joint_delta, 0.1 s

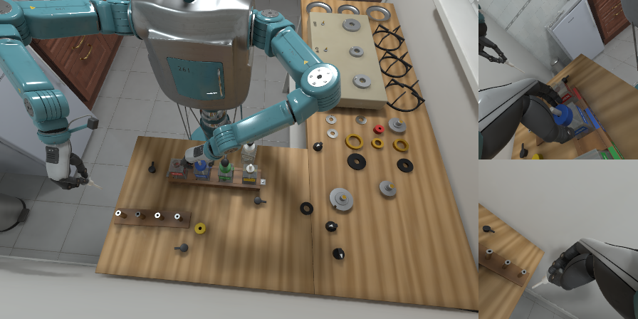R joints 127 44 -120 99 77 -59 64, 583 -241 260, 0 1 -100, 100 -7 0, 0, tips 15 39 124, 24 51 126, 6 56 125. L joints 109 35 -118 107 107 -31 -22, 443 57 130, 1 0 -100, -15 99 0, 54, tips 15 -12 124, 23 -81 125, 7 -82 125. Torso joints 314. Base. Camera 765 232 893, -42 -5 -90, -12 99 1

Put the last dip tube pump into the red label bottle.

R500500500500500500500500t500505499i499498499m500495498 L575473406555320586822501t500500500i500500500m500499500 B500500500
